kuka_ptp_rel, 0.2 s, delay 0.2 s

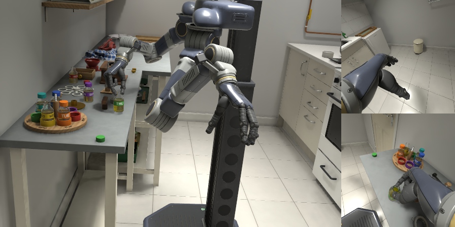R joints 46 58 -88 115 62 -61 37, 386 10 93, -25 35 -90, 81 58 0, 9, tips 15 29 124, 15 61 126, 7 44 66, -10 41 58, -21 40 53. L joints 51 43 49 119 -30 -93 13, 63 645 185, 24 34 -91, 64 -76 -12, 96, tips 15 12 123, 21 -106 124, 4 -106 125, -13 -107 122, -28 -104 102. Torso joints 589. Base. Camera 289 1512 546, -8 -94 -34, -100 6 7

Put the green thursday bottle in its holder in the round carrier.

R: PTP_REL {A1 -6.75, A2 4.81, A3 6.61, A4 -3.90, A5 1.63, A6 -3.35, A7 5.04}
R: GRIP(0.0)
R: SET_middle({middle_x 0.1, middle_y 0.6, middle_z -1.4})
R: SET_little({little_x -0.2, little_y 0.7, little_z -1.3})
